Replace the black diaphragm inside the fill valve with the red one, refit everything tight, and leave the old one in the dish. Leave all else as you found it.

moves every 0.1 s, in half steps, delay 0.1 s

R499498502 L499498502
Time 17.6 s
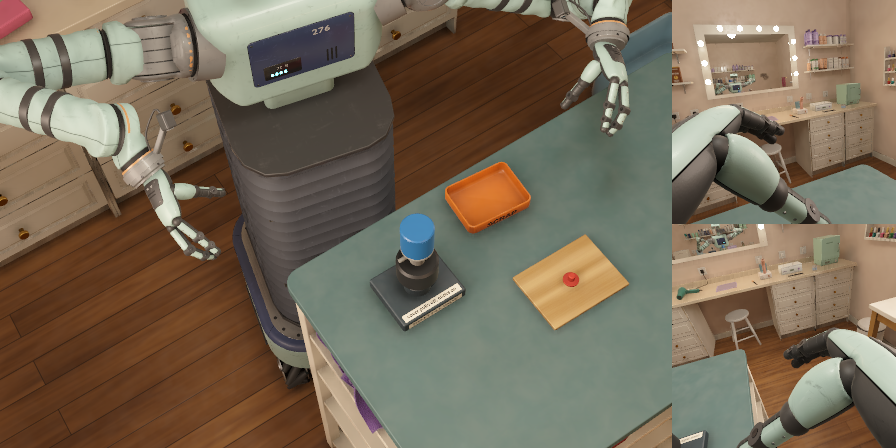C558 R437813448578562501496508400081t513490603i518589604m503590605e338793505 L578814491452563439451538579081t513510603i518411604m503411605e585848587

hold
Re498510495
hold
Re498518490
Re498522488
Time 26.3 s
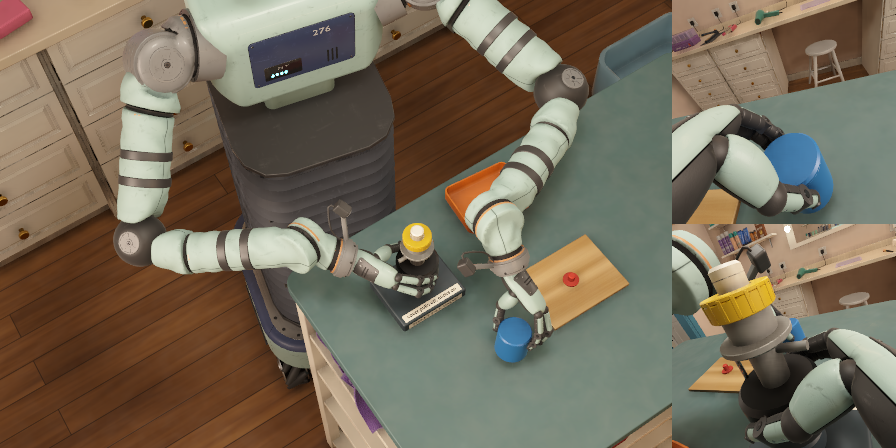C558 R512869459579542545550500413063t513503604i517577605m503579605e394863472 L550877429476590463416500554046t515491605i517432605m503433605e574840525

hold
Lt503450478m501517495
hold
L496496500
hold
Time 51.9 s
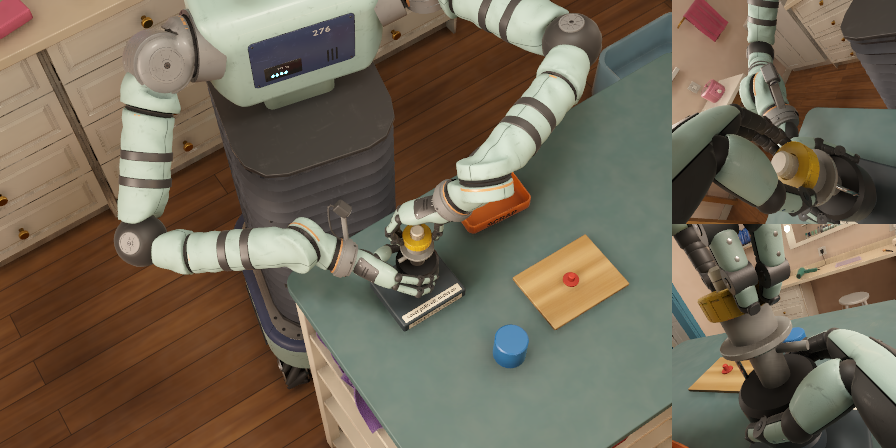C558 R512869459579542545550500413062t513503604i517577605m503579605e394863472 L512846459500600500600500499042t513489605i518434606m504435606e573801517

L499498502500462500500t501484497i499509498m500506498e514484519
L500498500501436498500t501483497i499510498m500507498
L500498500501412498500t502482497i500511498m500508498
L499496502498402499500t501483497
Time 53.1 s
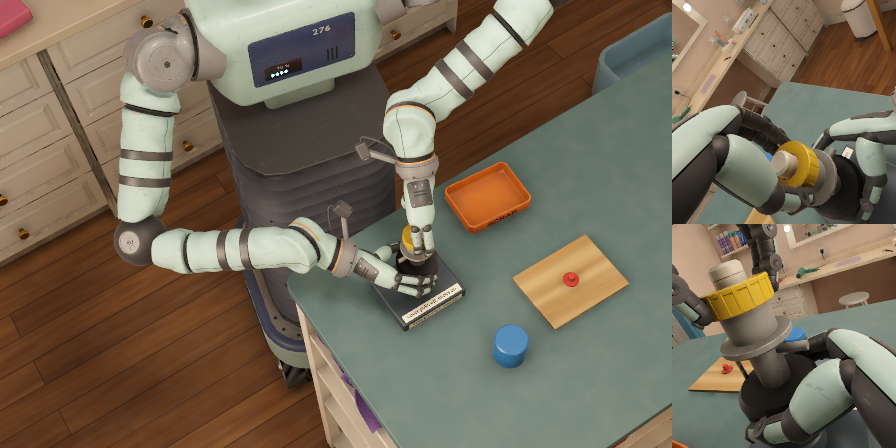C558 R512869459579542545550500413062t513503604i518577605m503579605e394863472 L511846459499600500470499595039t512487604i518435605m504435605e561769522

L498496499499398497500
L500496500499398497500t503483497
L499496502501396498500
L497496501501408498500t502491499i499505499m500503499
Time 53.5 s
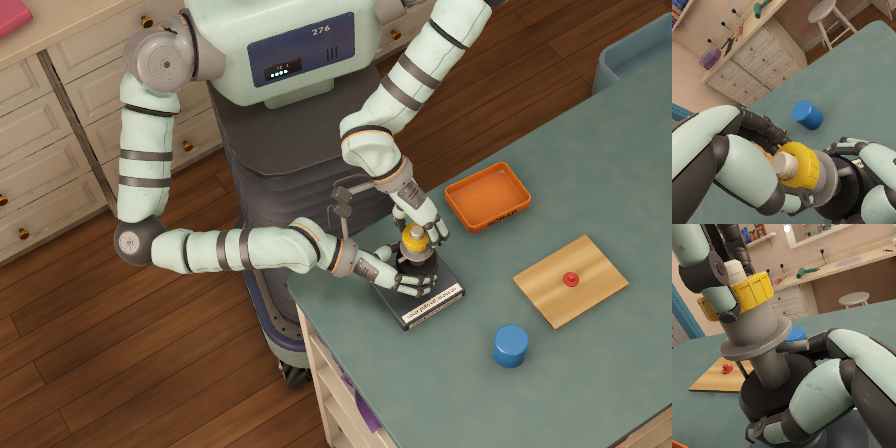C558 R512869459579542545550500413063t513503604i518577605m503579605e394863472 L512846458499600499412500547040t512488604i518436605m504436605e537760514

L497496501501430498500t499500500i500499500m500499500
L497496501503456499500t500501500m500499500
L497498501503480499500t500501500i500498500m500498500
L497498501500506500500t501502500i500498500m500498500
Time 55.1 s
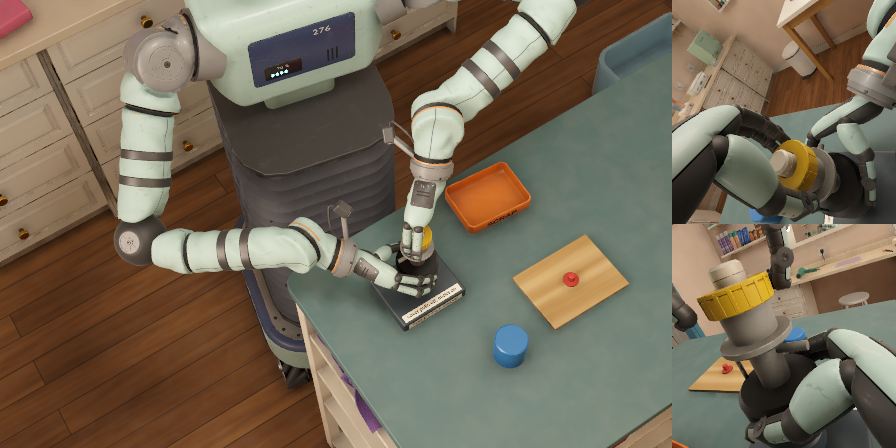C558 R512869459579542545550500413062t513503604i518577605m503579605e394863472 L512846459501600501533499595052t513493604i518428605m503428605e570775526

L499498497499600502500
L500498500502602501500
L497498501502602501500
L497498501501594503500t500494500i500505500m500505500
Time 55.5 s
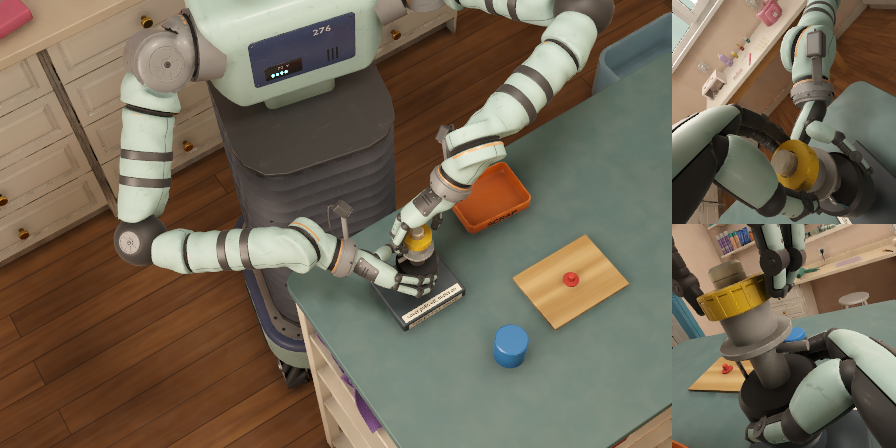C558 R512869459579542545550500413062t513503604i518577605m503579605e394863472 L512846459502600500589498546052t513493604i518428605m503428605e577791525

L497498501501572503500
L497498501499546502500i500505500m500505500
L497498501500522500500t500496500i500505500m500505500
Lt500501500i499500500m500505500
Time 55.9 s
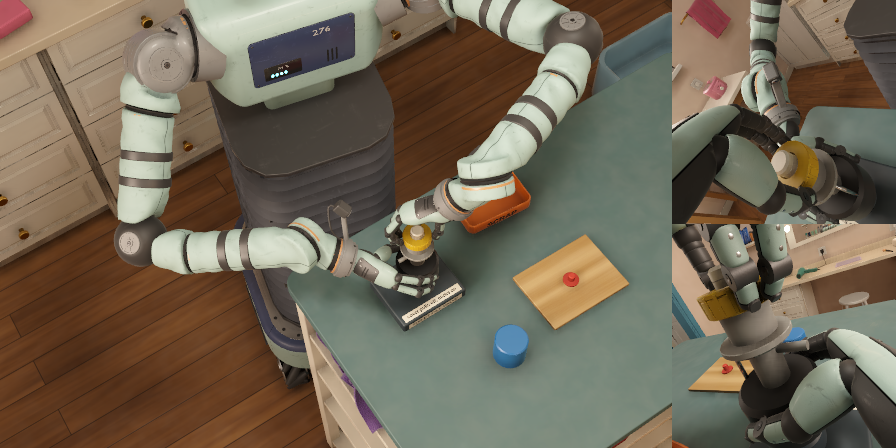C558 R512869459579542545550500413062t513503604i518577605m503579605e394863472 L512846459500600500600500501043t513489604i518432605m503433605e574801518

Lt500498500i500501500m500501500
Lt500491499i500505499m500502499
L499498502500490500500t500484498i500509499m500504499
L499498502500468500500t500483497i500510498m500505498
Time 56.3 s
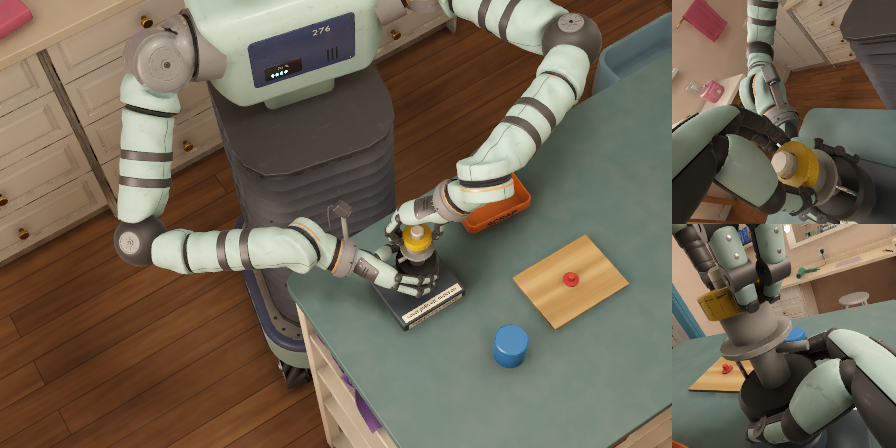C558 R512869459579542545550500413062t513503604i518577605m503579605e394863472 L512846459500600500600500500041t513488604i518434605m503434605e573801517

L497496501498444499500t501483497i499511499m500507499
L497496501499418497500e520454539
L498498499500402500500
L498498499499400502500
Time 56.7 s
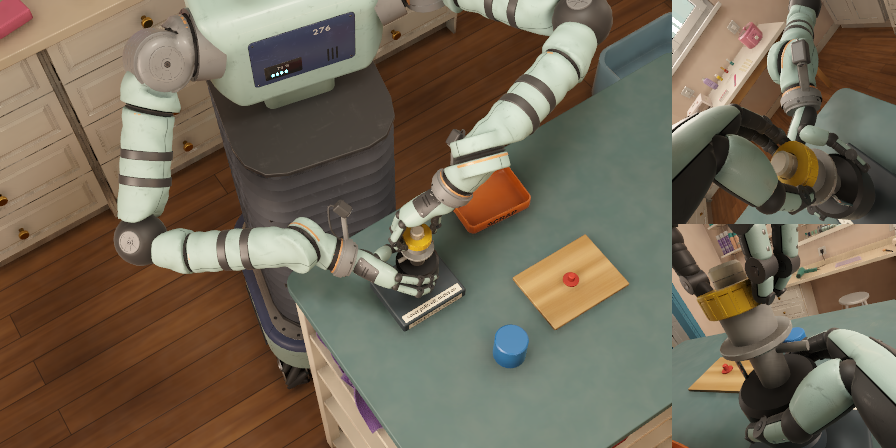C558 R512869459579542545550500413062t513503604i518577605m503579605e394863472 L512846459501600500588499548040t513487604i518434605m503434606e577795523

L497498501500400500500
L497498501500400500500
L497498501500400500500e451438483
L498498499500400500500
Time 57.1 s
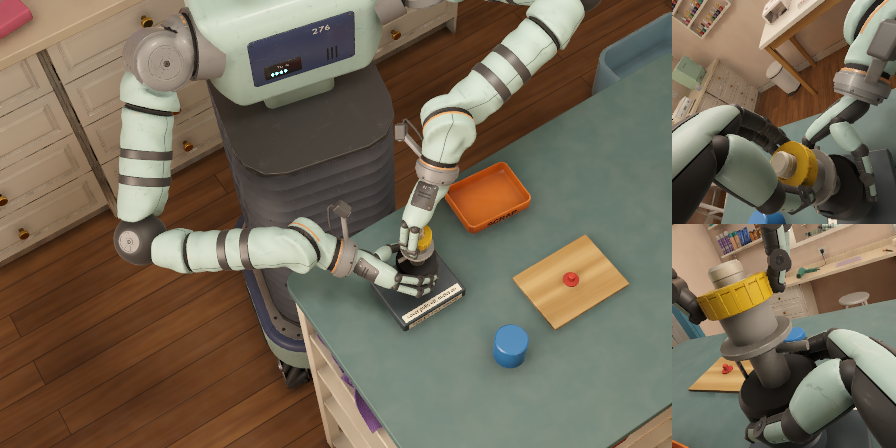C558 R512869459579542545550500413062t513503604i518577605m503579605e394863472 L511846459500600501531500595040t512487604i518434605m503434606e573779527

L498498499499398497500
L500498500499396497500
L500498500501396498500
L500498500502396496500e382456461
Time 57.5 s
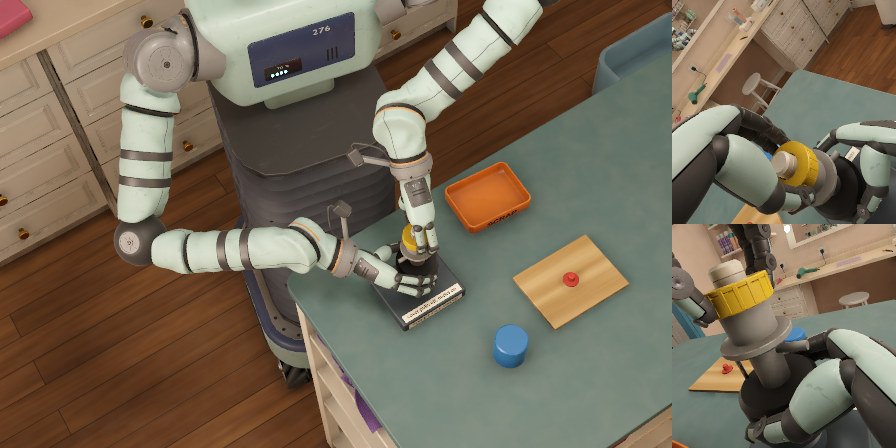C558 R512869459579542545550500413062t513503604i518577605m503579605e394863472 L511846459499600500455500589040t513487604i518435605m503435606e557767520

L500498500502398496500
L500498500501398498500
L499498502500406500500t501489499i500506499m500504499
L499498502500426500500t500498500i500501500m500501500
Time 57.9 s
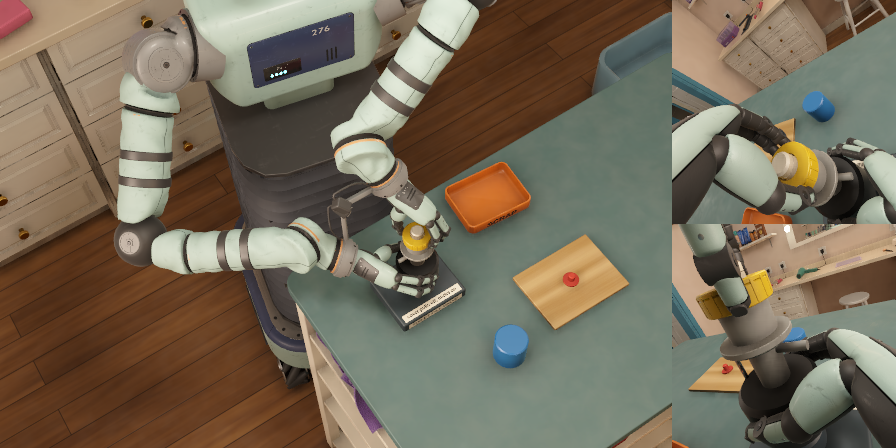C558 R512869459579542545550500413062t513503604i518577605m503579605e394863472 L512846458500600500405500532040t513487604i518435605m503435606e533760513

L499498502500452500500t500501500i500499500m500499500
L499498502501478498500t500501500i500498500m500498500
L497498501500502500500t501502500i500498500m500498500
L499498502500528500500t501502500i500497500m500497500
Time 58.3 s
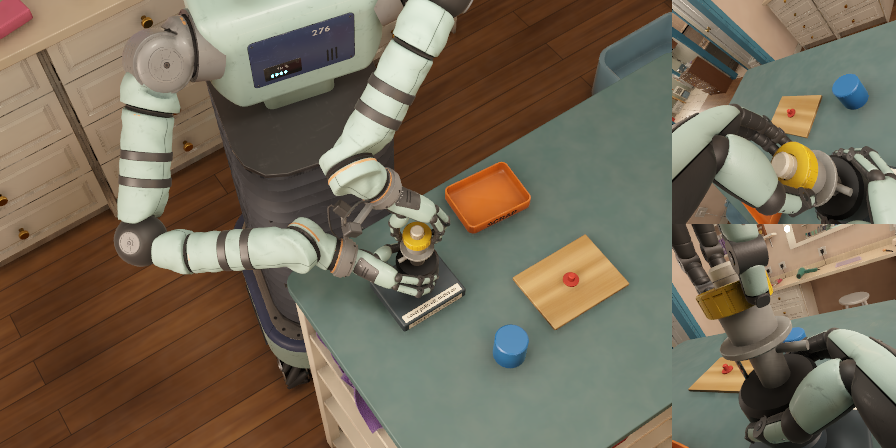C558 R512869459579542545550500413062t513503604i518577605m503579605e394863472 L512846458500600500400500502043t512489604i518433605m503433606e522761511

L501498503500552500500t501504500i500495500m500495500
L501498503500578500500t500503500i500496500
L499498502500596500500m501498500
Ri499464494m501480497 L498496504500602500500e614524524
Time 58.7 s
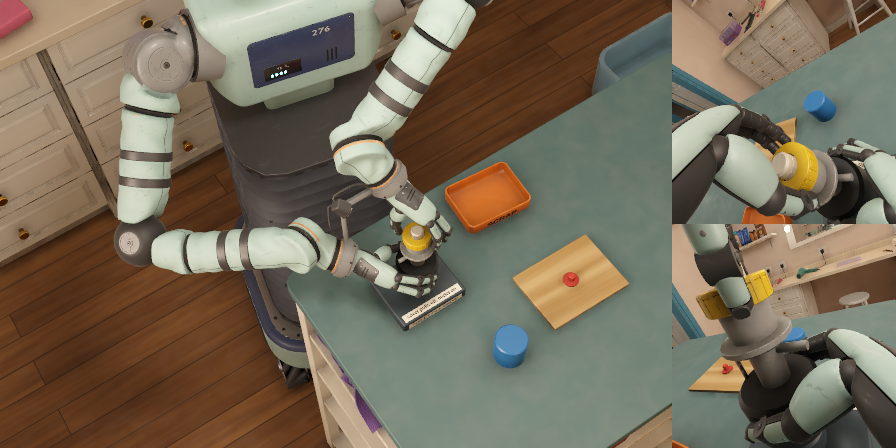C558 R512869459579542545550500413062t513503604i518577605m503579605e394863472 L512846458500600500412500548051t513492604i518428605m503428606e531760513

L498496504499602502500
L499498502499602502500
L501498503500602500500
L502498501502602501500
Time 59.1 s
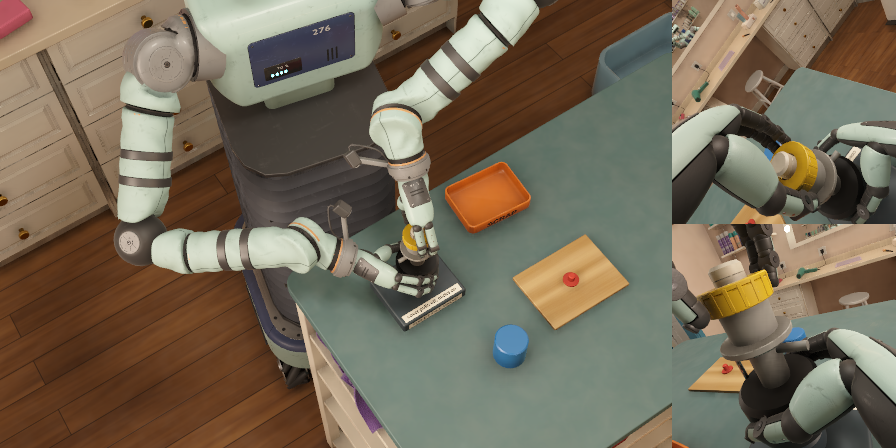C558 R512869459579542545550500413062t513503604i517577605m503579605e394863472 L511846459500600500472500596052t513493605i518428605m504428606e556767519

L502498501502602501500
L500498500499600502500
L498498499499598502500e545564513
L500498500501598503500
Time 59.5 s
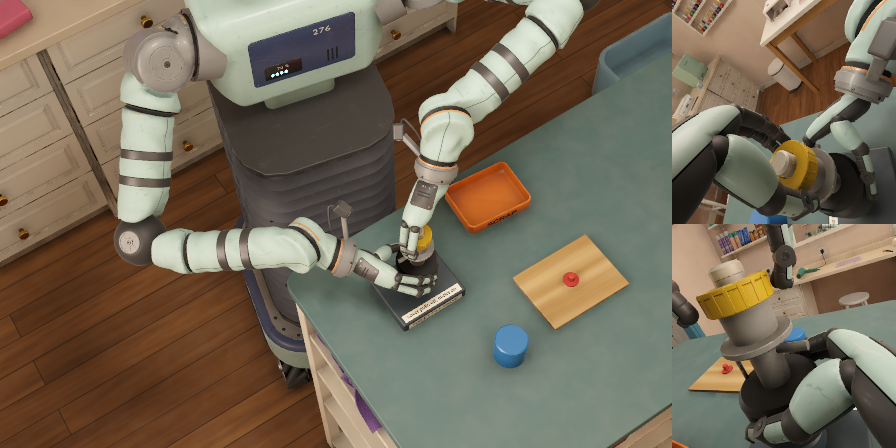C558 R512869459579542545550500413062t513503604i517577605m503579605e394863472 L512846459502600500547499588052t513493605i518428605m504428606e573779527

L500498500501600503500
L498498499501602503500
L497498501501598503500t500496500i500504500m500504499
L497498501499578502500t500495500i500505500m500505499
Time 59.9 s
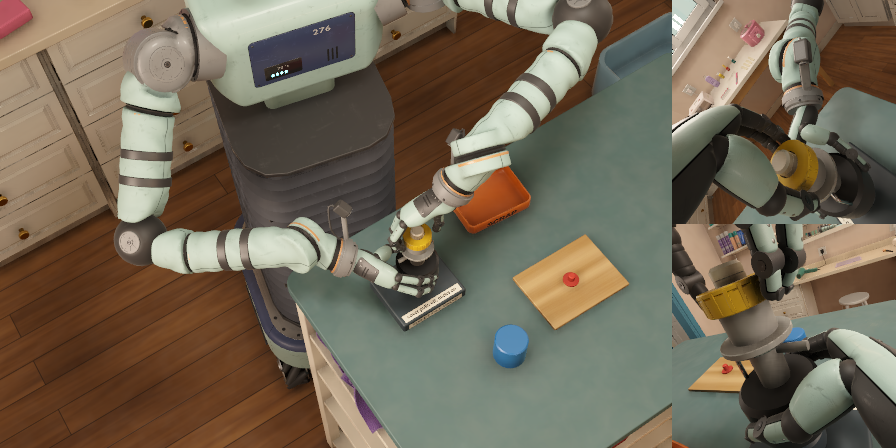C558 R512869459579542545550500413062t513503604i517577605m503579605e394863472 L512846459501600500591499541052t513493605i518428605m504428606e577795524

L496498500500552500500t500495500m500505500
L497496503500526500500t500495500i500505500m500505500
Lt500496500i500505500m500505500
L499498502t500501500i500505500m499500500
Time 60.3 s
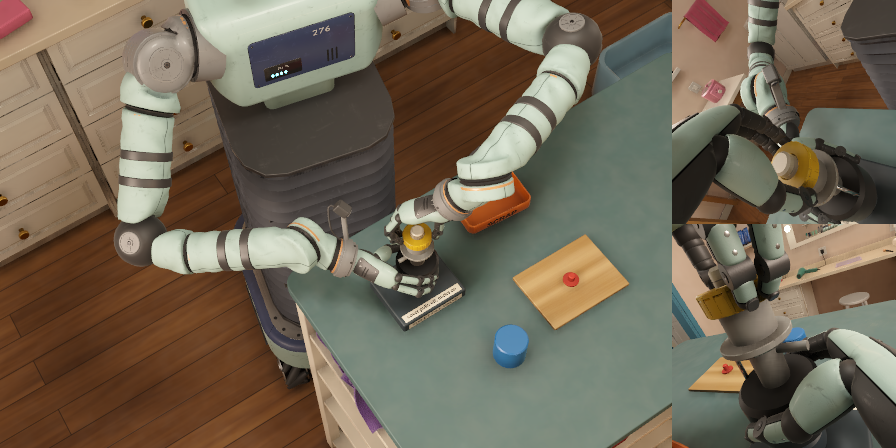C558 R512869459579542545550500413062t513503604i517577605m503579605e394863472 L512845459500600500600500499042t513489605i518433606m504434605e573801517

Lt500496499i500503499m500502499
L499498502501494498500t500489499i499506499m500504499
L499498502501474498500t501482497i499510498m500506498
L500498500500450500500
L498498499500424500500t501483497i499511498m500507499e523464538
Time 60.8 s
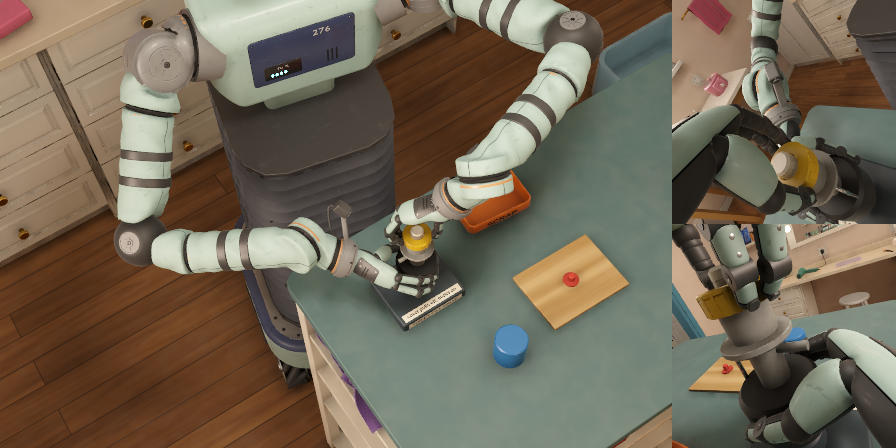C558 R512869459579542545550500413062t513503604i517577605m503579605e394863472 L512846459500600500600500503041t513488604i518435605m503434605e574800519

L498498499500404500500
L498498499498398499500
L498496499498400499500
L497496501500400500500
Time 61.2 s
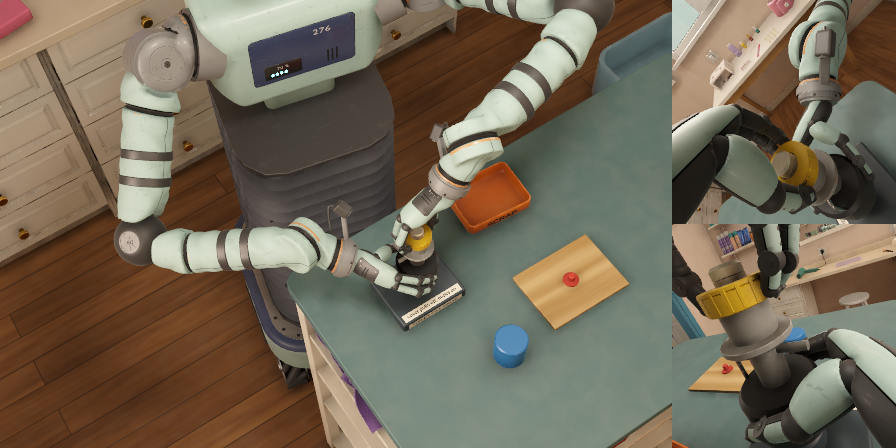C558 R512869459579542545550500413062t513503604i517577605m503579605e394863472 L511846459501600500573499568039t513487604i518435605m503435605e577788527

L498498499500400500500
L498498499500400500500
L498496499498398499500e425446461
L498498499498396499500
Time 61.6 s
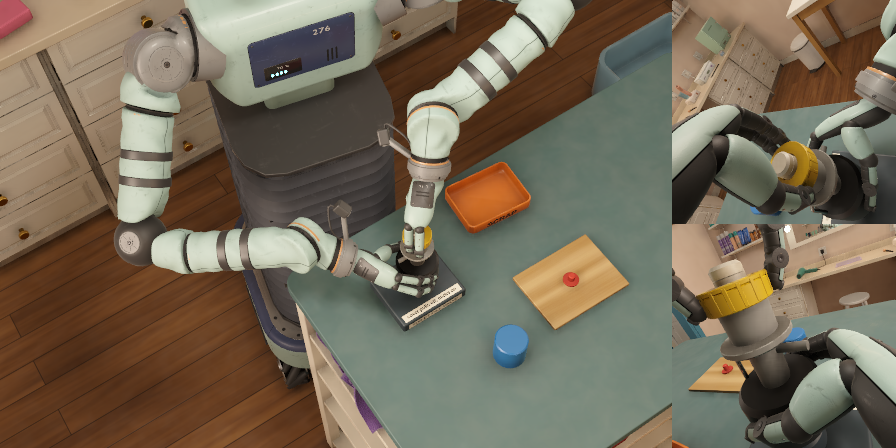C558 R512869459579542545550500413062t513503604i517577605m503579605e394863472 L511846459500600501507499600039t512487604i518435605m503435605e568774524

L498498499500396500500
L501496498501396498500
L501498498501396498500
L500498500501398498500
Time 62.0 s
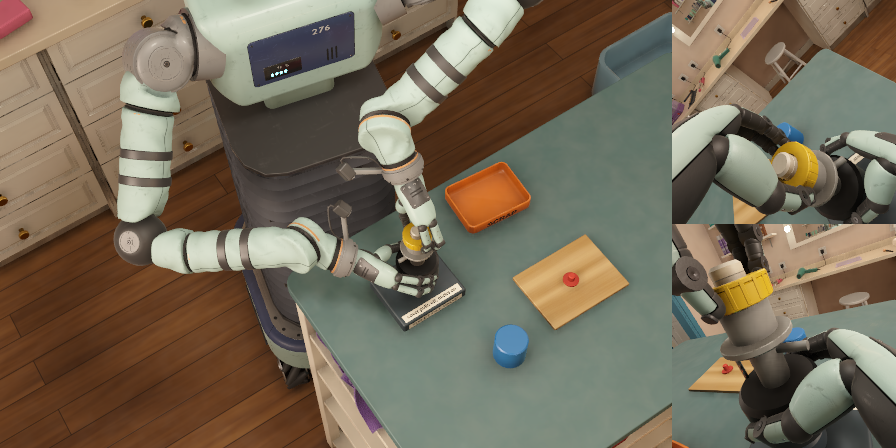C558 R512869459579542545550500413062t513503604i517577605m503579605e394863472 L511846458499600500442499581040t512487604i518435605m503435605e547763516

L500498500501402498500t501487498i500507499m501504499
L497498501501420498500t501496500i500502500m500501500
L497496501501444498500t501500500i500499500m500499500
L497496501500472500500t501501500i500498500m500499500
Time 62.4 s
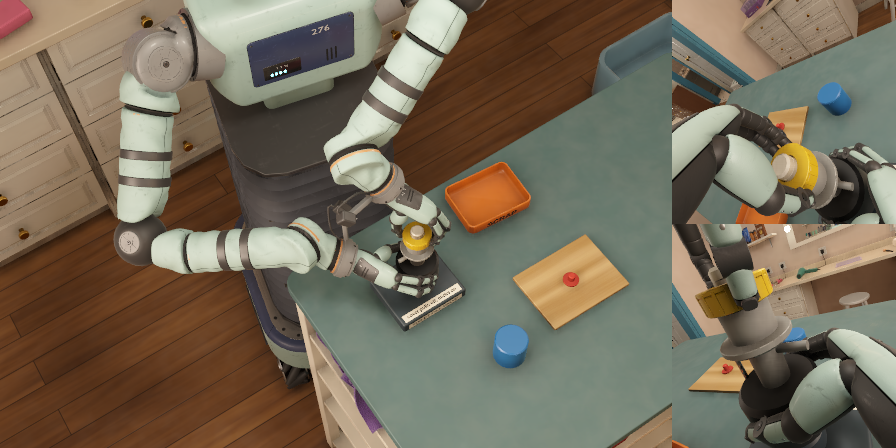C558 R512869459579542545550500413062t513503604i517577605m503579605e394863472 L512845458500600500401500515040t511489604i518436605m503435605e526761511

L497498501502498501500t501502500i500498500m500498500
L498500504502530501500t501502500i500497500m500498500
L498500504500560500500t501504500i500495500m500494500
L498498504500586500500t501503500
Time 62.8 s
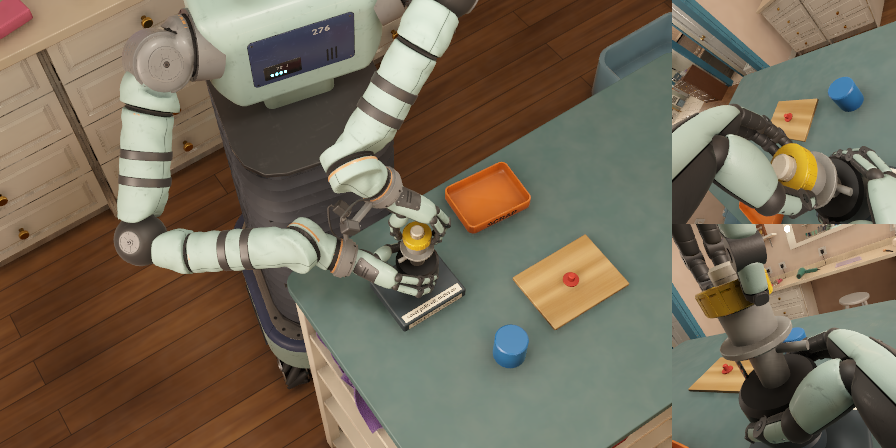C558 R512869459579542545550500413062t513503604i517577605m503579605e394863472 L512845458500600500400500507044t512490604i518434605m503433605e525761511

L499496502502602501500
L499496502502606501500m501499500
L499498502499606502500
L501498503499608502500
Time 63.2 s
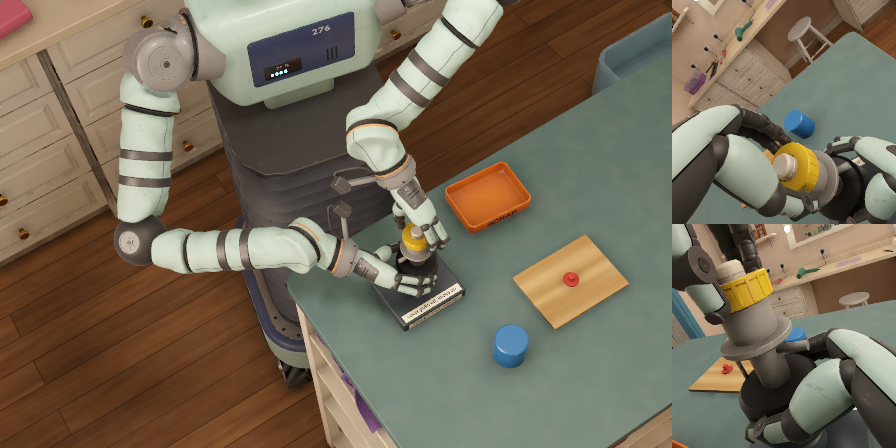C558 R512869459579542545550500413062t513503604i517577605m503579605e394863472 L512845458500600501427500568052t513493604i518429605m503428605e545762516

L501498503499608502500
L501498503499606502500t500499500
L499498502502606501500
L498498499500604500500e551566518
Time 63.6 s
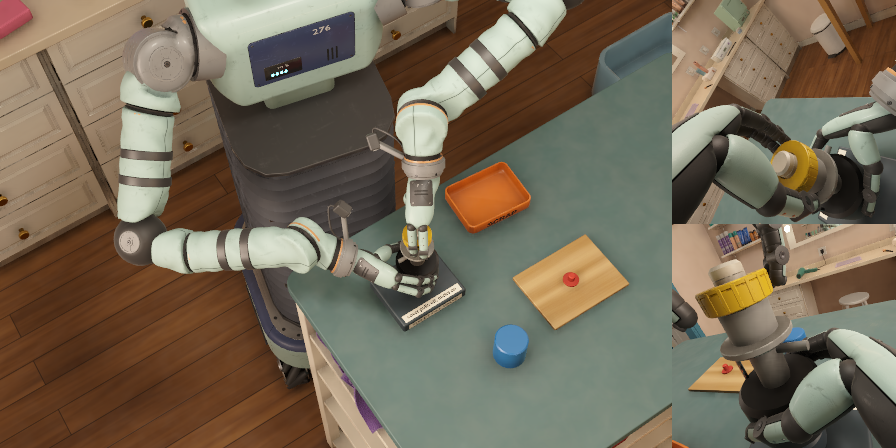C558 R512869459579542545550500413062t513503604i517577605m503579605e394863472 L512845459501600500510500599052t513494604i518429605m504428605e569775525

L499498497499602502500
L501498498501604503500
L500496500501604503500t500497500i500503500m500503500
L497498501501592503500t500495500i500506500m500505500
